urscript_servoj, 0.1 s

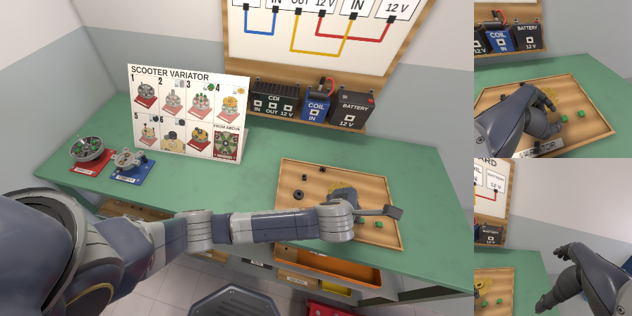R joints 97 50 -26 131 71 -100 27, 338 -410 1130, 46 15 -87, 81 -46 36, 96, tips 15 -12 123, 21 106 124, 4 106 125, -13 107 122, -28 104 102. L joints -20 34 -51 81 -6 -66 95, 443 -225 857, 6 -57 -82, -99 -12 0, 11, tips 15 -28 124, 15 -65 126, 6 -43 74, -10 -41 66, -22 -39 59. Torso joints 568. Base. Head 18 52. Camera 104 21 1423, 59 19 -78, 31 -95 0
servoj([1.6892, 0.8777, -0.4507, 2.2800, 1.2423, -1.7396, 0.4759]) # right
rq_move(0) # right
set_thumb([0.015, -0.012, 0.123]) # right
set_index([0.021, 0.106, 0.124]) # right
set_middle([0.004, 0.106, 0.125]) # right
set_ring([-0.013, 0.107, 0.122]) # right
set_little([-0.028, 0.104, 0.102]) # right
servoj([-0.3460, 0.6019, -0.8985, 1.4197, -0.1083, -1.1545, 1.6502]) # left
rq_move(227) # left
set_thumb([0.015, -0.028, 0.124]) # left
set_index([0.015, -0.065, 0.126]) # left
set_middle([0.006, -0.043, 0.074]) # left
set_ring([-0.010, -0.041, 0.066]) # left
set_little([-0.022, -0.039, 0.059]) # left
set_torso([0.568])
set_base([0.000, 0.000, 0.0000])
set_head([0.3149, 0.9000])

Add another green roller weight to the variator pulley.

servoj([-0.3842, 0.6115, -0.8946, 1.3479, -0.1257, -1.1089, 1.6879]) # left
rq_move(226) # left
set_thumb([0.015, -0.029, 0.124]) # left
set_index([0.015, -0.064, 0.126]) # left
set_middle([0.006, -0.043, 0.073]) # left
set_ring([-0.010, -0.041, 0.065]) # left
set_base([0.000, 0.000, 0.0002])
set_head([0.3133, 0.8986])
